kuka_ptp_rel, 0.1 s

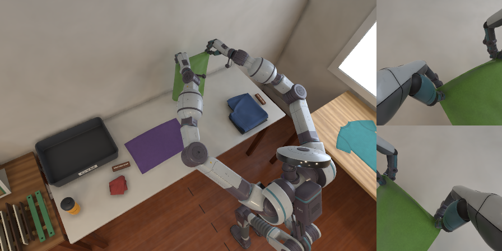R joints 140 29 -81 66 51 -36 42, 1093 -93 466, 69 18 -70, 68 18 71, 0, tips 19 44 154, 30 62 155, 5 63 155. L joints 150 32 -99 68 54 -30 51, 1091 145 468, 70 -14 -70, -68 15 -71, 0, tips 25 -47 154, 33 -67 156, 5 -58 153. Torso joints 274. Base. Camera 116 837 1546, 41 -36 -84, -56 -83 8

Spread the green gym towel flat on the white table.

R: PTP_REL {A1 -0.33, A2 -0.73, A3 0.05, A4 -1.68, A5 -0.12, A6 1.55, A7 -0.59}
L: PTP_REL {A1 0.04, A2 -0.93, A3 -0.85, A4 -1.85, A5 1.08, A6 1.13, A7 -0.69}
SET_torso({t1 -1.3})
